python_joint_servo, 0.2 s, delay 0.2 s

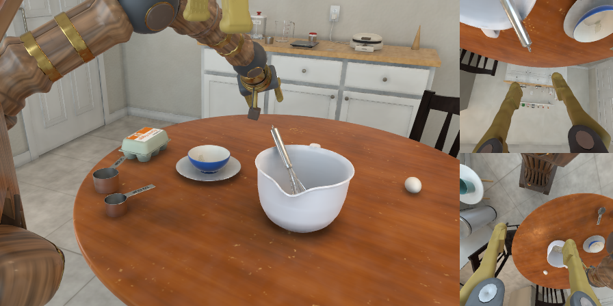R joints 149 -6 73 58 150 104 -117, 358 66 517, 0 -1 -100, 0 100 -1, 100. L joints 125 -3 -34 73 -16 -14 78, 663 509 277, 53 60 -60, -85 44 -30, 55. Torso joints 377. Camera 206 -338 553, 36 84 -41, 92 -39 3
right.servo_j([2.601, -0.104, 1.270, 1.015, 2.623, 1.820, -2.049])
right.gripper.move(0.100)
left.servo_j([2.178, -0.054, -0.587, 1.266, -0.274, -0.245, 1.368])
left.gripper.move(0.055)
torso.move(0.377)

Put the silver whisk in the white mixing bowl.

left.servo_j([2.280, -0.086, -0.580, 1.376, -0.276, -0.239, 1.341])
